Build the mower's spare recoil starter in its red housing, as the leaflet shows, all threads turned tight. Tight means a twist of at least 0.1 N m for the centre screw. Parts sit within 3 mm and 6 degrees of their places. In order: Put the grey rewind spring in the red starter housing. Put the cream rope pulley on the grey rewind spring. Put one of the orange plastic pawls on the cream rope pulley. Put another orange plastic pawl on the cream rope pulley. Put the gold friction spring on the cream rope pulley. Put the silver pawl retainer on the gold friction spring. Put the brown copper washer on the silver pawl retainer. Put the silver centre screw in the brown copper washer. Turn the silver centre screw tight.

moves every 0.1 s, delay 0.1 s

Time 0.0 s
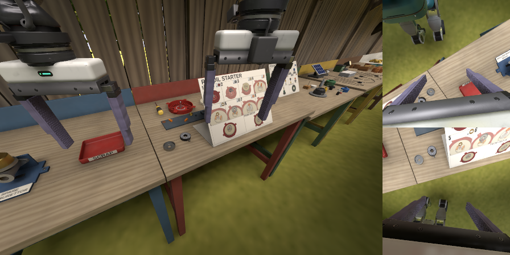C536 R528543318500600500600500508128e591489279 L447552306500600500400500491128e391497257 E495536

hold
R500498500 L500498500
R500492500e500492500 L500492500e500492500
R500484500e500484500 L500485500e500484500
R500478500e500479500 L500479500e500479500
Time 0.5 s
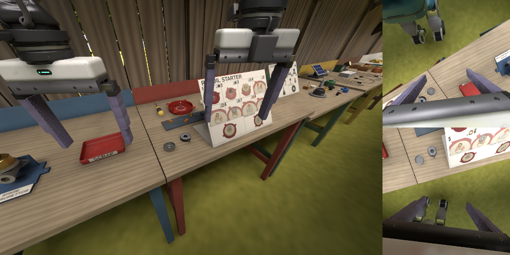C536 R528542318500600500600500508128e591490279 L447552306500600500400500491128e391498257 E495536

R500475500e499478500 L500474500e501478500
R500476500e499478500 L500475500e501478500
R500479500e500479500 L500479499e500479500
R500479500e500479500 L500480500e500479500
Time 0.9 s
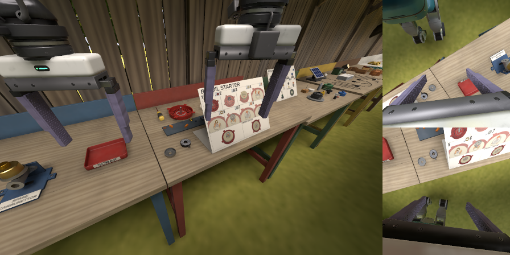C536 R528541318500600500600500508128e591490279 L447551306500600500400500491128e391497257 E495536

R500479500e500479500 L500479500e500479500
R500480500e500479500 L500480500e500480500
R500480500e500480500 L500480500e500480500
R500480500e500480500 L500481500e500480500
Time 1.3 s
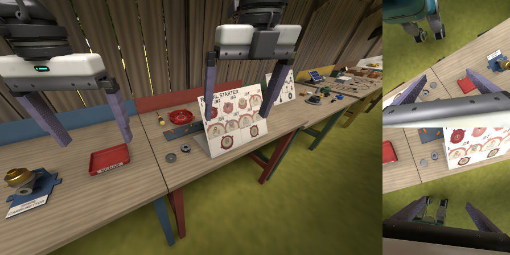C536 R528541318500600500600500508128e591490279 L447551306500600500400500491128e391497257 E495536

R500484500e501481501 L500484500e499481500
R500492500e502486501 L500491500e499486501
R500498500
hold
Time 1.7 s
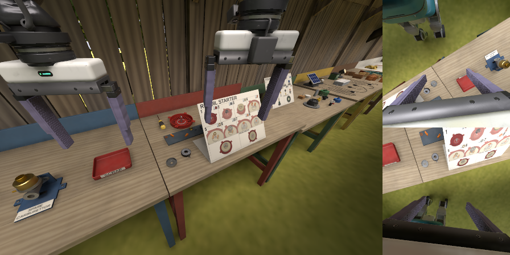C536 R528543318500600500600500508128e591490280 L447553306500600500400500491128e390497257 E495536

hold
hold
hold
B500500497
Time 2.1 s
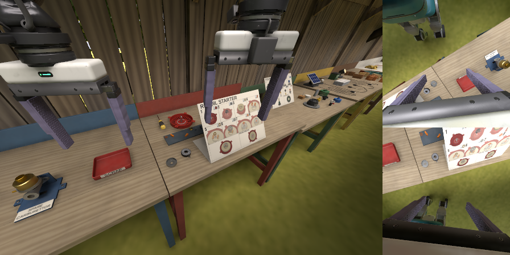C536 R528543318500600500600500508128e591490279 L447552306500600500400500491128e390497257 E495536

B500500486
B500500471
B500500458
R502500500 L502500501 B500500446
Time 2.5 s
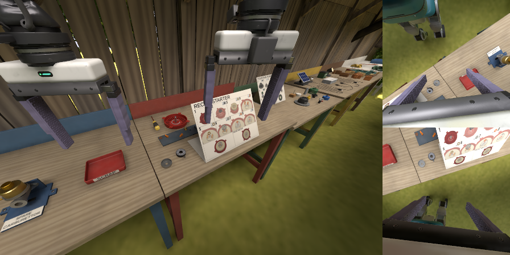C536 R528543318500600500600500508128e590490281 L447552306500600500400500491128e390497255 E495536

B500500437
B500500432
B500500430
B500500430
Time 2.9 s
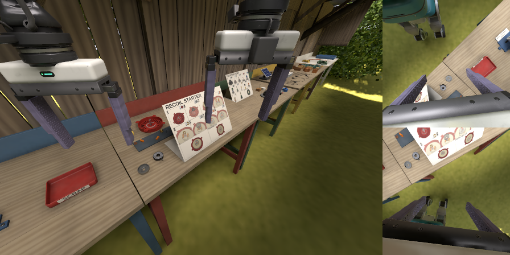C536 R529543318500600500600500508128e589490282 L447553306500600500400500491128e389497254 E495536

B500500434
B500500442
B500500453
B500500465
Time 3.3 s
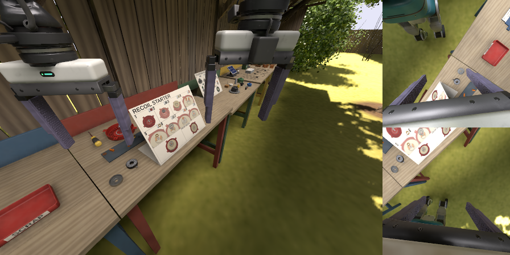C536 R528543318499600500600501508128e590490281 L447552306500600500400500491128e390497255 E495536

B500500479
R499500500 L499500499 B501500492
B504500493
B510500485
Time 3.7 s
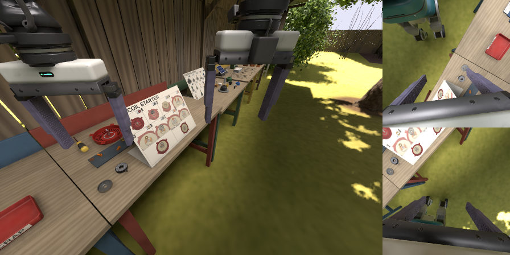C536 R528543318500600500600500508128e591490279 L447552306500600500400500491128e391497257 E495536

L500500501 B517500474
L501500502 B523499464
B529499454
L501500501 B534498446
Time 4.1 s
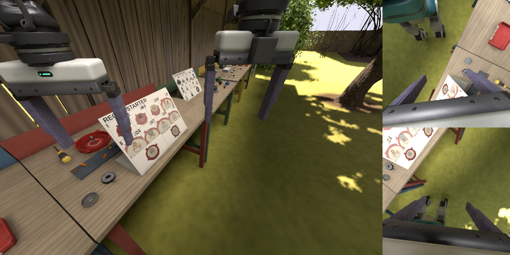C536 R528543318500600500600500508128e590490279 L447552306500600500400500491128e390497254 E495536

R501500501 B538498440
B542497434
R501500500 L501500501 B545497429
B547497425
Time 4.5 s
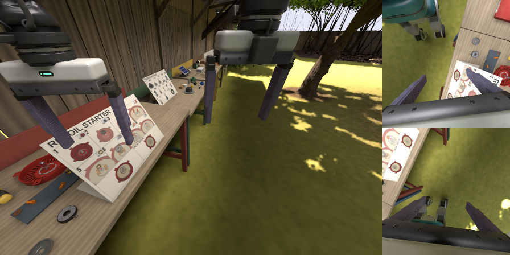C536 R529543318500600500600500508128e590490279 L447552306500600500400500491128e390497252 E495536

B548497423
B549496422
B549496422
B548497424
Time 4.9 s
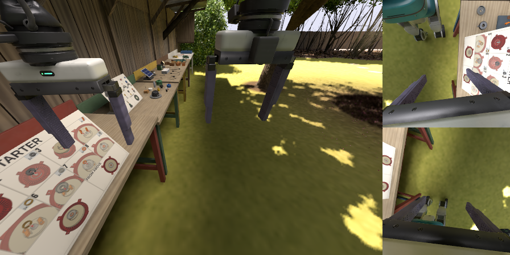C536 R529543318500600500600500508128e590490279 L447552306500600500400500491128e390497251 E495536

B546497427
L500500499 B543497432
B540497437
B535498444
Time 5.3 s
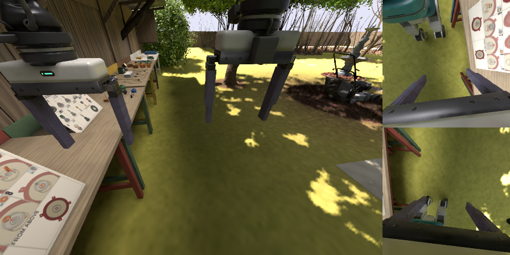C536 R529543318500600500600500508128e590490279 L447552306500600500400500491128e390497252 E495536

B530499452
B525499460
L499499498 B520499469
B513500479
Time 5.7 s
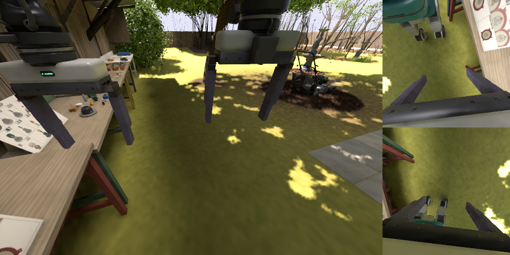C536 R529543318500600500600500508128e591490279 L447552306500600500400500491128e390497255 E495536

R499500499 B507500489
R498499499 L498500498 B502500498
L499500499 B502500507
B505500514
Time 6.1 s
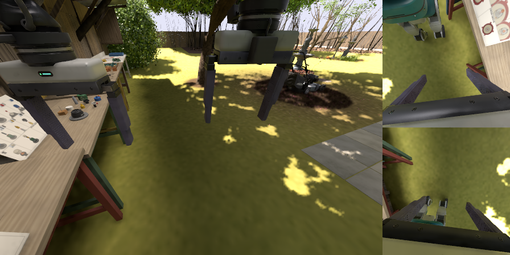C536 R528543318500600500600500508128e591490279 L447552306500600500400500491128e391497258 E495536

B509500521
R499501501 B512501528
L499500500 B514501534
B516501540
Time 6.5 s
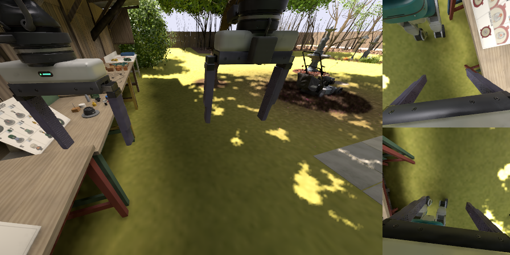C536 R528543318500600500600500508128e592490278 L447552306500600500400500491128e391497258 E495536

B519501547
B521501553
R499500501 B523501558
B525501562
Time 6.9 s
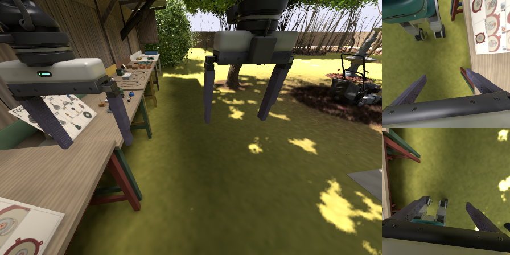C536 R528543318500600500600500508128e593490276 L447552306500600500400500491128e391497258 E495536

L499500500 B527501566
B528502571
B529502575
B530502577
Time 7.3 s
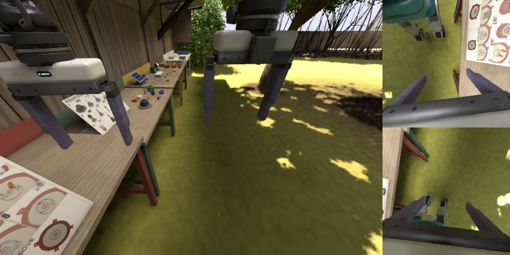C536 R528543318500600500600500508128e593490275 L446552306500600500400500491128e391497259 E495536

R499500500 B531502579
L500500499 B532503580
B533503582
B533503582
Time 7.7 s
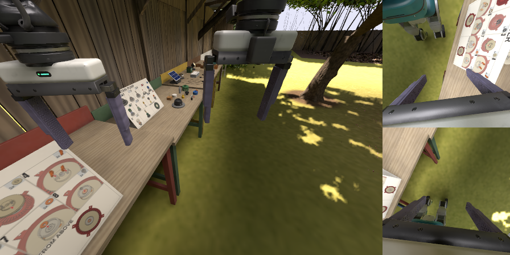C536 R528543318500600500600500508128e593490275 L446552305500600500400500491128e392497259 E495536

B532502582
L500500500 B532502581
B532502579
B531502577
